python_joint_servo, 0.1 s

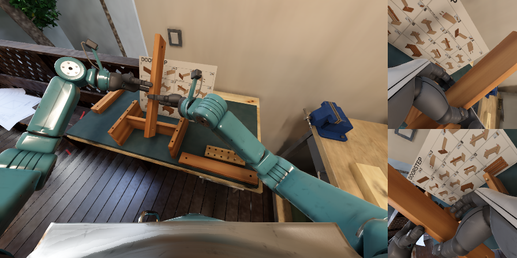R joints 41 5 -48 111 21 -65 145, 482 127 292, 25 97 0, 69 -18 -71, 70, tips 15 5 124, 21 89 125, 4 89 125. L joints 47 37 -22 89 99 -77 79, 515 143 321, -24 -97 -2, -69 16 71, 46, tips 14 -17 124, 21 -77 125, 4 -78 126. Torso joints 408. Base. Head 0 52. Camera 114 0 583, 62 0 -78, 0 -100 0
right.servo_j([0.708, 0.095, -0.837, 1.935, 0.359, -1.132, 2.525])
right.gripper.move(0.070)
right.move_thumb(0.015, 0.005, 0.124)
right.move_index(0.021, 0.089, 0.125)
right.move_middle(0.004, 0.089, 0.125)
left.servo_j([0.825, 0.642, -0.377, 1.555, 1.721, -1.348, 1.382])
left.gripper.move(0.046)
left.move_thumb(0.014, -0.017, 0.124)
left.move_index(0.021, -0.077, 0.125)
left.move_middle(0.004, -0.078, 0.126)
torso.move(0.408)
base.move(0.000, 0.000, 0.000)
head.move(-0.002, 0.899)

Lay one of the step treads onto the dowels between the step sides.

right.servo_j([0.674, 0.186, -0.798, 2.034, 0.415, -1.146, 2.497])
right.gripper.move(0.057)
right.move_thumb(0.015, 0.014, 0.124)
right.move_index(0.021, 0.081, 0.125)
right.move_middle(0.004, 0.081, 0.125)
left.servo_j([0.825, 0.642, -0.378, 1.557, 1.721, -1.347, 1.384])
left.gripper.move(0.031)
left.move_thumb(0.017, -0.046, 0.117)
left.move_index(0.020, -0.057, 0.121)
left.move_middle(0.004, -0.067, 0.123)
head.move(0.000, 0.897)
